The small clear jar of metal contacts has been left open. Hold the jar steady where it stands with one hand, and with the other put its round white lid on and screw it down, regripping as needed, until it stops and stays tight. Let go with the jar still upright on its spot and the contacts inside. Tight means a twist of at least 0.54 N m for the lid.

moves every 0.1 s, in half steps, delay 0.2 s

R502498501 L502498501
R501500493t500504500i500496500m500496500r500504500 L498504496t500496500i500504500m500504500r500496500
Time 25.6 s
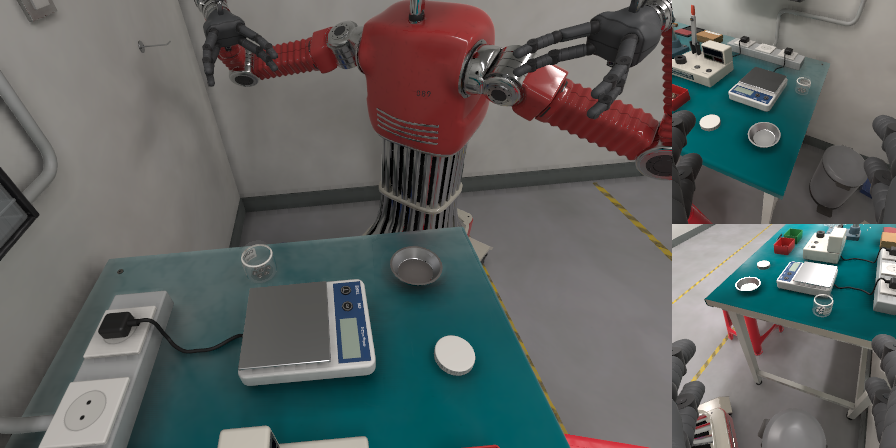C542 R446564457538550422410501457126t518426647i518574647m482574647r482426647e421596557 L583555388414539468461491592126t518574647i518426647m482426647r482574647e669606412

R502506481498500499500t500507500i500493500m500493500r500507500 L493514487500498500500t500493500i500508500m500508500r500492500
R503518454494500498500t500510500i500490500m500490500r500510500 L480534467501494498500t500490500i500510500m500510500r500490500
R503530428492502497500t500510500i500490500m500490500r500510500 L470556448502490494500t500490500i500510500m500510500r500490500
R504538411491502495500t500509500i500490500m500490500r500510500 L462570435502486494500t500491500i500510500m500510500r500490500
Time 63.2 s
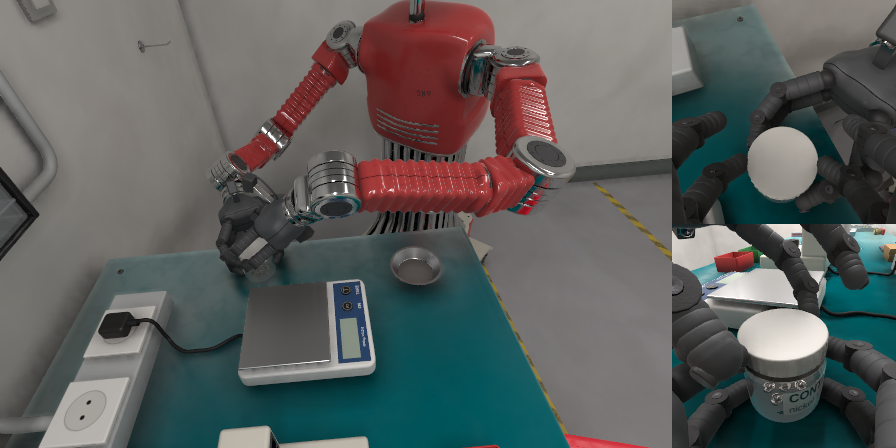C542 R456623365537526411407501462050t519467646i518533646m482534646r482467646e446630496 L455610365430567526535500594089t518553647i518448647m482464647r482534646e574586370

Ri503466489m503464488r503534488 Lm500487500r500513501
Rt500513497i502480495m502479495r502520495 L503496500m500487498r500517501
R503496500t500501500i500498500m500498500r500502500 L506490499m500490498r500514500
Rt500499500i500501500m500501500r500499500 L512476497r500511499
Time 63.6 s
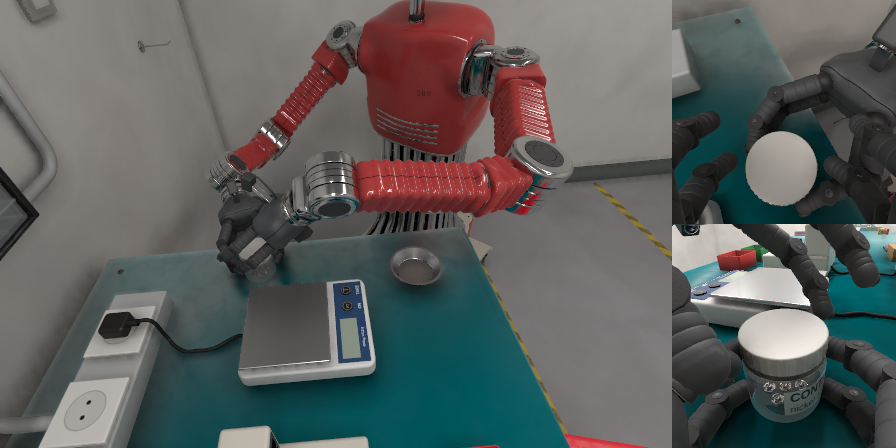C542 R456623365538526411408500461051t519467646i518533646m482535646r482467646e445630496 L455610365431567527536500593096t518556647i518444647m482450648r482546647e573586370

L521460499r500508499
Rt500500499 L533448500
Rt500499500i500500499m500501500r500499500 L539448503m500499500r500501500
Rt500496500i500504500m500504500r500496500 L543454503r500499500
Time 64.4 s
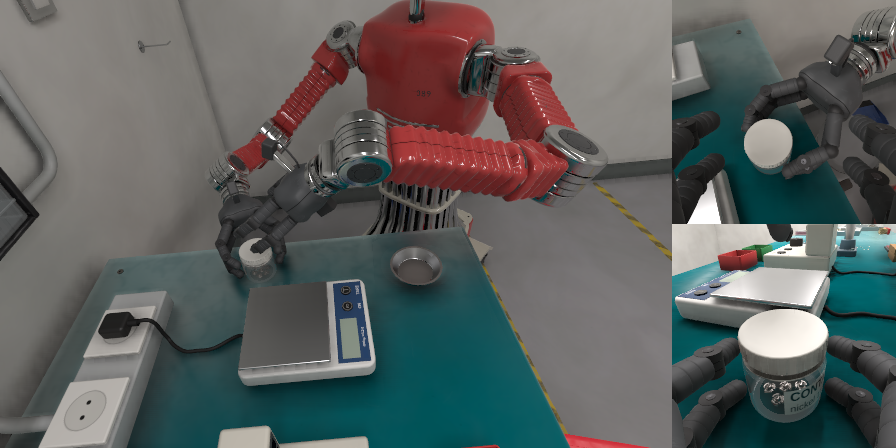C542 R456623365538526411408500461067t519459646i518541646m482542646r482460646e446630495 L467596365431567527536500593096t518556647i518444647m482444647r482556646e583581368

R477476558505500504500t500491500i500509500m500509500r500490500 L552464508
R470462573509500505500e453482557 L545468507
R469452575515500507500 L533476506e531488499
R470444571519500508500m500501500 L520488503
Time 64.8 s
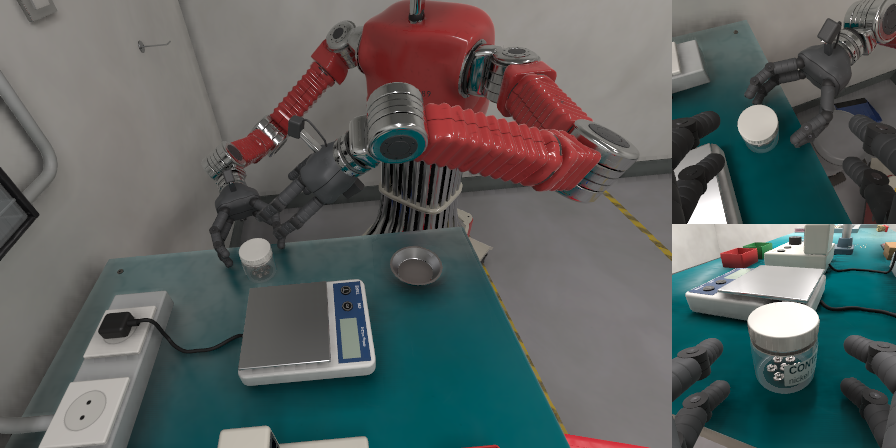C542 R452619376537530412408500461094t519445646i518555646m482555647r482445646e440629504 L478588367430567527536500593096t518556647i518444647m482444647r482556646e594578367

R475438564525500510500
R480444555524500509500
R486456537519498508500
R492476519512498504500
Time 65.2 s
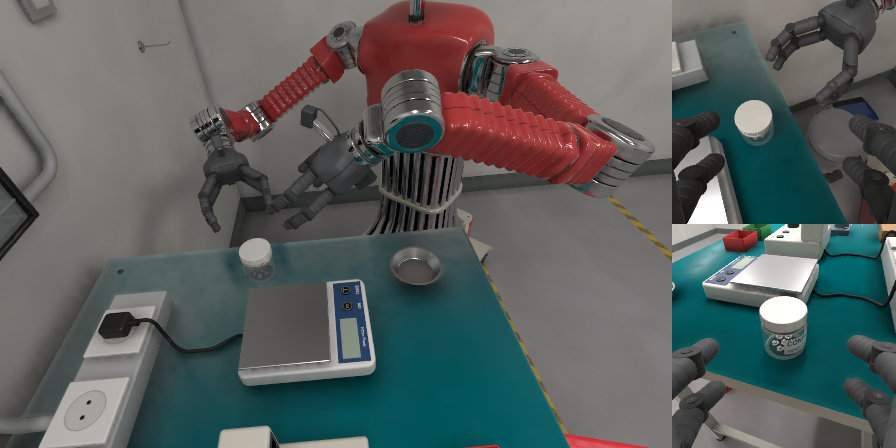C542 R446608389534545418408500462095t519444646i518555646m482556646r482444646e430618511 L480587367431567527536500593096t518556647i518444647m482444647r482556646e596577367

R497486508
hold
hold
hold
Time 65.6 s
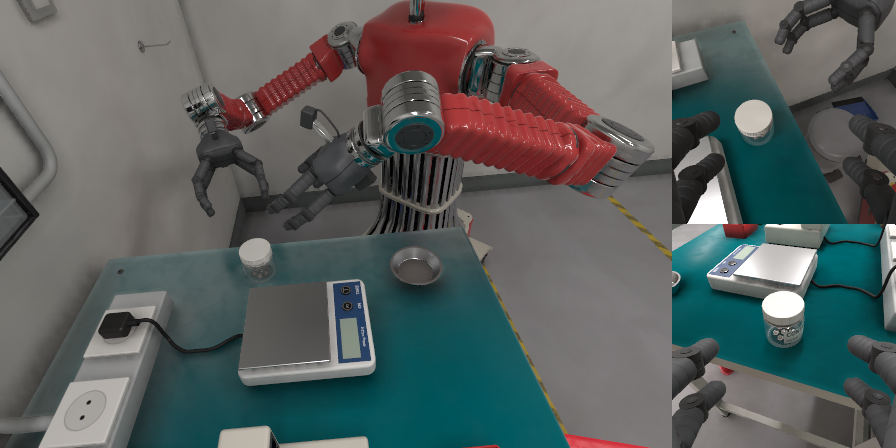C542 R445605392534550420408500461095t519444646i518555646m482556646r482444646e428615511 L480587367431567527536500593096t518556647i518444647m482444647r482556646e596577367

hold
hold
R503498500
hold
hold
R502496501
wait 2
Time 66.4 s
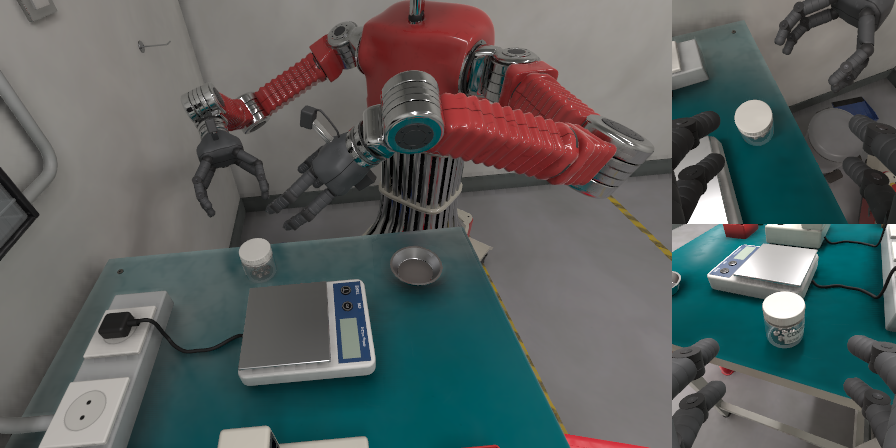C542 R445605391534550420408500461095t519444646i518555646m482556646r482444646e428615510 L480587367431567527536500593096t518556647i518444647m482444647r482556646e596577367

hold
hold
hold
hold
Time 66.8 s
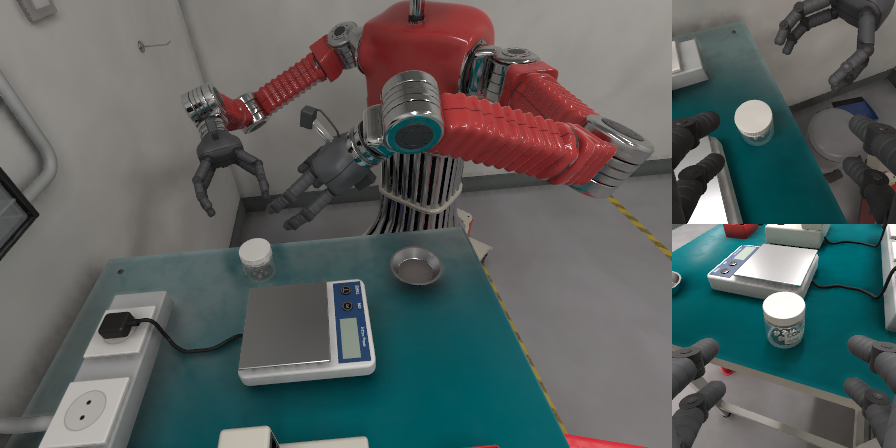C542 R445605391534550420408500461095t519444646i518555646m482556646r482444646e428615510 L480587367431567527536500593096t518556647i518444647m482444647r482556646e596577367

hold
hold
hold
hold
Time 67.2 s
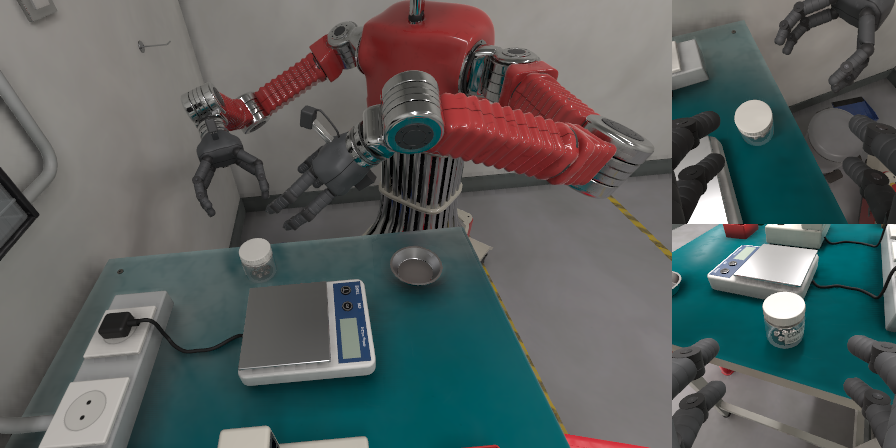C542 R445605391534550420408500461095t519444646i518555646m482556646r482444646e428615510 L480587367431567527536500593096t518556647i518444647m482444647r482556646e596577367

hold
hold
hold
hold
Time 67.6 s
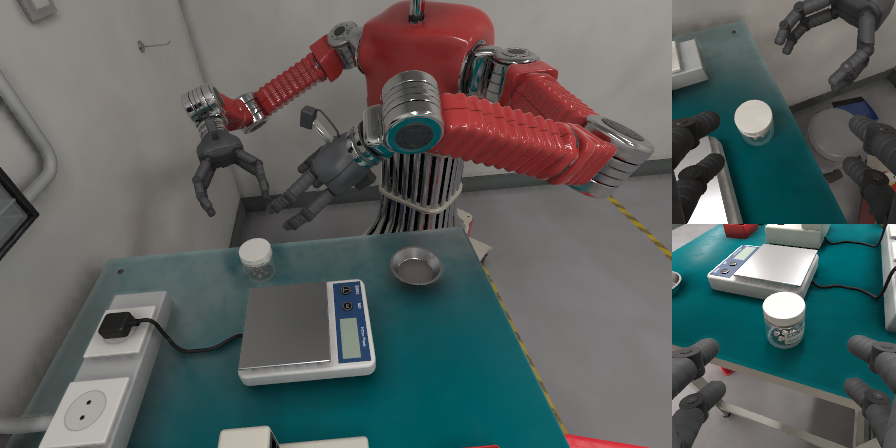C542 R445605391534550420408500461095t519444646i518555646m482556646r482444646e428615510 L480587367431567527536500593096t518556647i518444647m482444647r482556646e596577367

done
